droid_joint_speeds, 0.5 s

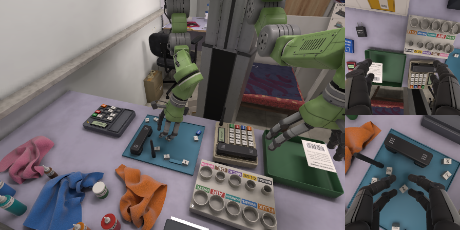R joints -41 -1 30 69 121 115 -48, 468 20 63, 29 -23 -93, -65 -76 -1, 24, tips 18 -20 146, 18 20 146, -18 20 146, -18 -20 146. L joints 37 -24 82 56 117 151 -164, 393 431 216, 0 0 -100, 42 -91 0, 126, tips 18 74 147, 18 -74 147, -18 -74 147, -18 74 147. Torso joints 782. Base. Camera 805 339 579, -57 -47 -68, -61 79 -3

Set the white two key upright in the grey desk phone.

[0.13, 0.38, -0.26, -0.29, 0.04, 0.36, 1.22, 0.78, 0.000, 0.000, 0.000, 0.000, 0.000, 0.000, 0.000, 0.000, 0.000, 0.000, 0.000, 0.000, 0.00, 0.00, 0.00, 0.00, 0.00, 0.00, 0.00, 0.00, 0.000, 0.000, 0.000, 0.000, 0.000, 0.000, 0.000, 0.000, 0.000, 0.000, 0.000, 0.000, 0.000, 0.000, 0.000, 0.000]
